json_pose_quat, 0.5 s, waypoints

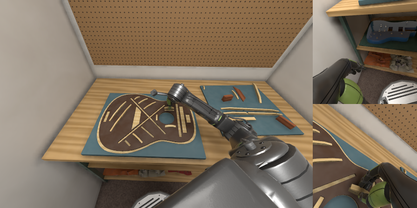R 475 -340 918, 0 2 -100, 82 -57 -1, 8, tips 15 34 125, 24 57 125, 6 59 125, -10 42 57, -22 41 52. L 146 220 773, -8 -38 -92, -98 -13 14, 96, tips 15 12 123, 21 -106 124, 4 -106 125, -13 -107 122, -28 -104 102. Base. Head -29 46. Camera 91 -39 1433, 61 -33 -72, -48 -88 0
{"right": {"position": [0.475, -0.340, 0.918], "rotation": [0.008, -0.887, -0.462, -0.007], "gripper": 0.008, "thumb": [0.015, 0.034, 0.125], "index": [0.024, 0.057, 0.125], "middle": [0.006, 0.059, 0.125], "ring": [-0.010, 0.042, 0.057], "little": [-0.022, 0.041, 0.052]}, "left": {"position": [0.146, 0.220, 0.773], "rotation": [0.174, 0.746, -0.636, 0.093], "gripper": 0.096, "thumb": [0.015, 0.012, 0.123], "index": [0.021, -0.106, 0.124], "middle": [0.004, -0.106, 0.125], "ring": [-0.013, -0.107, 0.122], "little": [-0.028, -0.104, 0.102]}, "base": [0.000, 0.000, 0.000], "head": [-0.500, 0.798]}

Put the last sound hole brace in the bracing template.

{"right": {"position": [0.473, -0.340, 0.908], "rotation": [0.013, -0.895, -0.446, 0.001], "gripper": 0.000, "thumb": [0.015, 0.043, 0.123], "index": [0.023, 0.052, 0.124], "middle": [0.006, 0.057, 0.124], "ring": [-0.010, 0.041, 0.058], "little": [-0.021, 0.040, 0.053]}, "base": [0.000, 0.000, 0.001], "head": [-0.498, 0.797]}
